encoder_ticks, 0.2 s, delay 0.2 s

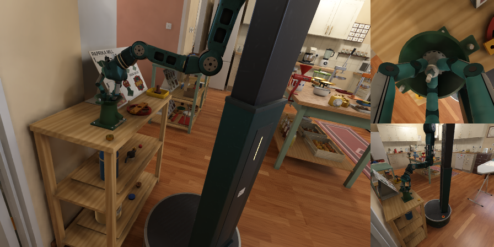R joints -45 -1 98 7 -44 160, 382 295 126, 25 12 -96, -49 -84 -23, 16, tips 0 -16 151, 15 8 151, -14 8 151. Torso joints 829. Base. Camera -400 632 438, 62 -66 -43, -67 -73 15
1538,2041,3166,2131,1547,3873,16,0,-16,151,15,8,151,-14,8,151,829,0,0,2048

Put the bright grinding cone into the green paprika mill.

1539,2041,3163,2132,1550,3871,16,0,-18,151,16,8,151,-15,8,151,829,0,0,2048
